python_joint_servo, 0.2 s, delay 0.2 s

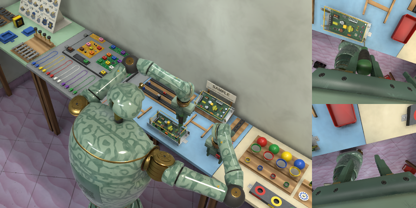R joints 77 77 -60 128 -132 122 -173, 385 -341 170, 1 1 -100, 0 -100 0, 58. L joints 124 -5 -104 82 145 -94 116, 435 -94 227, 0 0 -100, 11 -99 0, 29. Torso joints 279. Base. Camera -539 -695 1602, 52 41 -75, 64 -77 2
right.servo_j([1.336, 1.337, -1.043, 2.228, -2.304, 2.135, -3.013])
right.gripper.move(0.058)
left.servo_j([2.166, -0.091, -1.813, 1.424, 2.534, -1.643, 2.021])
left.gripper.move(0.029)
torso.move(0.279)
base.move(0.000, 0.000, 0.000)

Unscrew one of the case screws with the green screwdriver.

right.servo_j([1.335, 1.337, -1.042, 2.228, -2.303, 2.132, -3.013])
left.servo_j([1.996, -0.064, -1.613, 1.415, 2.439, -1.886, 1.232])
left.gripper.move(0.019)
